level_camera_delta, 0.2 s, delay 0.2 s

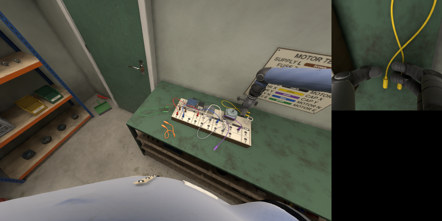R 635 750 552, 9 99 -7, 57 1 82, 20, tips 0 -22 158, 15 21 160, -15 21 160. Base. Camera 755, 0 79 62, 100 1 0

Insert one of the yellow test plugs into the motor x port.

R518503487500500500499t500500500i500500500m500500499 B500500500
